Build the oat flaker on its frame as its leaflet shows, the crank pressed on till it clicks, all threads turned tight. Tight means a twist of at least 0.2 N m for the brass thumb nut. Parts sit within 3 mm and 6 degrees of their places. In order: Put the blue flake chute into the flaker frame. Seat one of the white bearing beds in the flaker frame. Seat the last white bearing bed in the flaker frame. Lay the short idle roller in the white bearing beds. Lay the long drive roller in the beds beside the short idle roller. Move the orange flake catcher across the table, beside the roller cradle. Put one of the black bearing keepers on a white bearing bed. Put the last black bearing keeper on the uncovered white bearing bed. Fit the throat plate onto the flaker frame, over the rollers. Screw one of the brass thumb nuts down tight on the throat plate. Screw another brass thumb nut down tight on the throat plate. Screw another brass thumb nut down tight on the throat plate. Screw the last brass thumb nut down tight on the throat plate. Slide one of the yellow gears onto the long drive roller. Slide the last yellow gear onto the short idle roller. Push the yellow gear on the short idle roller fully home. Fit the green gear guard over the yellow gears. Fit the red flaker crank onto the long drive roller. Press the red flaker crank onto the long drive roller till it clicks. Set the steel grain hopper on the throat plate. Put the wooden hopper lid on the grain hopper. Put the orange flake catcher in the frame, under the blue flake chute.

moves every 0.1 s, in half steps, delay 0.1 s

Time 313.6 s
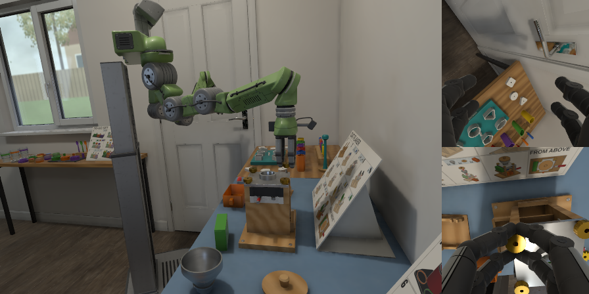C512 R548563462499600500465500406000t519495647i518507647m482506646r482494646e487512509 L502534728544581539560441554098t519557647i518443647m482443647r482557647e437542670

hold
hold
R498498501
R498498501
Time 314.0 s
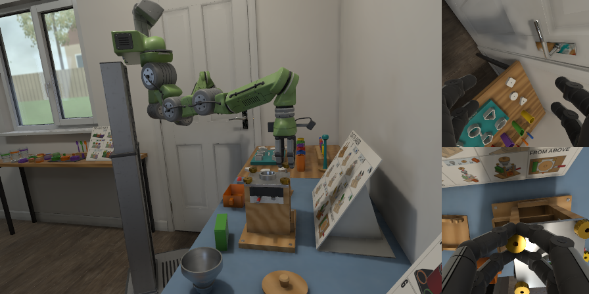C512 R548564462500600500465500406000t519495647i518507647m482506646r482494646e487512509 L502534728544581539560441554098t519557647i518443647m482443647r482557647e437542670

hold
R496500501
R499502502
R499508502
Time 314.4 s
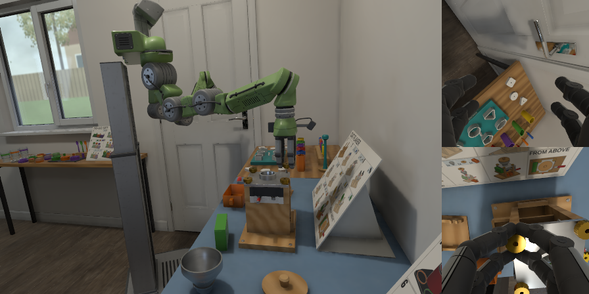C512 R548564462500600500465500406000t519495647i518507647m482506646r482494646e487512509 L502534728544581539560441554098t519557647i518443647m482443647r482557647e437542670

R499510502
R497512503499500498500
R496510501
R496510501
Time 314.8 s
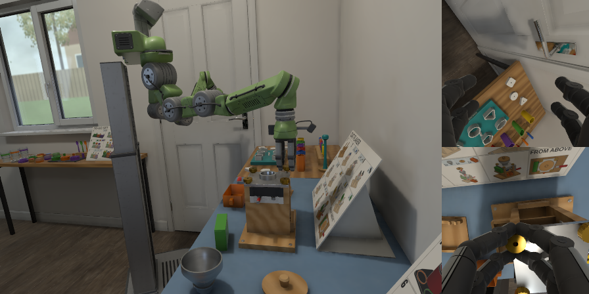C512 R548566462501600500465500406000t519495647i518507647m482506646r482494646e487514509 L502534728544581539560441554098t519557647i518443647m482443647r482557647e437542670

Rt500505498i500491497m500495498r500505498
Rt500506497i500490496r500506497
Rm500494497r500507497
Rt500507497i500489495m500493497r500508497
R498500501500526500500t500516491i500476487m500480489r500520489
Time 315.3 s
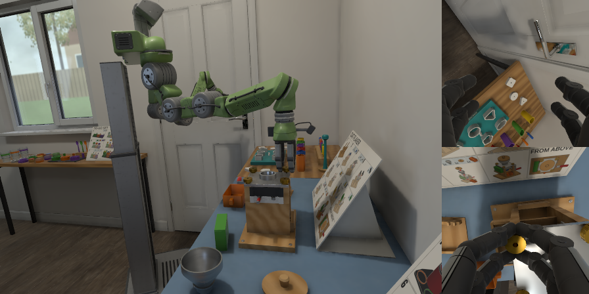C512 R548567462501600499465500406000t519495647i518507647m482506646r482494646e487515509 L502534728544581539560441554098t519557647i518443647m482443647r482557647e437542670

R498500499502574499500t500527482i500461472m500465475r500536475
R498500499502610499500t499536472i500451455m500454459r500546459
R498500499500622500500t499536472
R500498500500624500500
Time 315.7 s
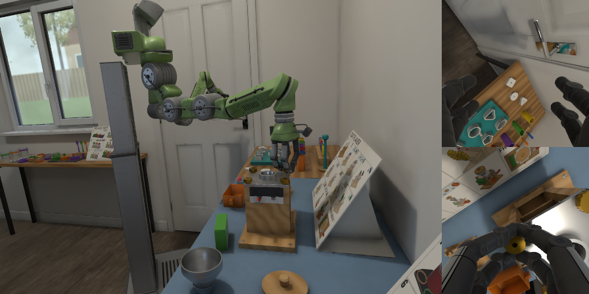C512 R547567462501600500421501439000t519498645i518504646m482505645r482496645e487517509 L502534728544581539560441554098t519557647i518443647m482443647r482557647e437542670

R500498500500624500500t499533474
R500498500502624499500
R498498501502624499500
R498498499500624500500m500457461r500542461
